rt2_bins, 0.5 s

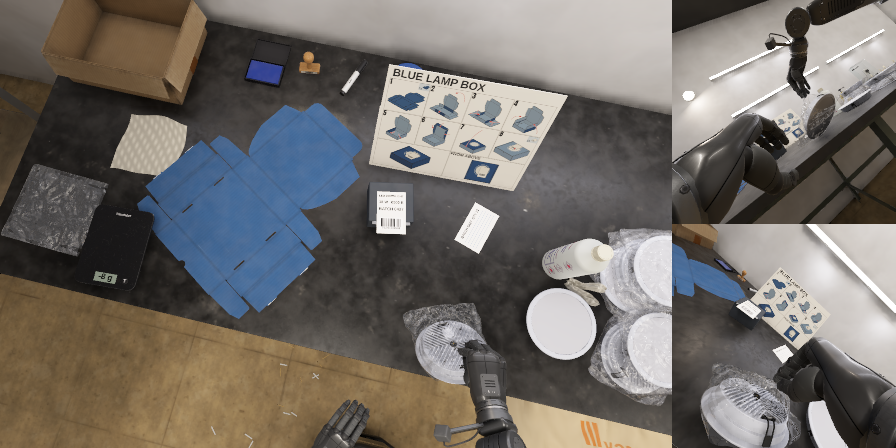R 674 -51 173, 31 5 -95, 93 17 31, 0, tips 12 43 124, 22 48 125, 6 52 128, -12 47 122, -28 49 109. L 473 138 54, 73 -37 -57, -52 25 -82, 40, tips 15 -19 124, 21 -75 125, 4 -75 125, -12 -75 122, -27 -77 109. Base. Camera 680 246 1113, 22 5 -97, 23 -97 0

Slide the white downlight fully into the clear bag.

0 132 123 153 127 131 121 255 128 128 128 128 128 128 128 128 128 128 128 128 128 128 128 128 128 128 128 128 128 147 128 128 128 128 128 128 128 128 128 128 128 128 128 128 128 128 128 128
